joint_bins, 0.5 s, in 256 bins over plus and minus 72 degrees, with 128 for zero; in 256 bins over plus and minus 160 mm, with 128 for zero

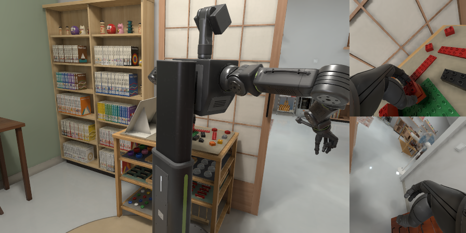R joints 30 97 -59 126 37 -42 69, 404 -399 199, 0 0 -100, 99 -17 0, 41, tips 13 12 105, 20 66 106, 5 66 105, -8 33 55, -18 33 50. L joints 18 85 -61 102 20 -36 92, 404 500 83, 1 0 -100, -86 -51 -1, 26, tips 13 -19 104, 19 -58 105, 5 -58 105, -9 -35 47, -18 -36 42. Torso joints 772. Base. Camera -644 -793 578, 55 80 -25, 83 -56 3

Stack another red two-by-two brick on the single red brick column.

128 128 128 128 128 128 128 131 128 128 128 128 128 128 128 128 128 128 128 128 128 128 128 128 127 128 126 127 130 127 35 128 128 128 128 128 128 128 128 128 128 128 128 128 128 128 128 128 128 128
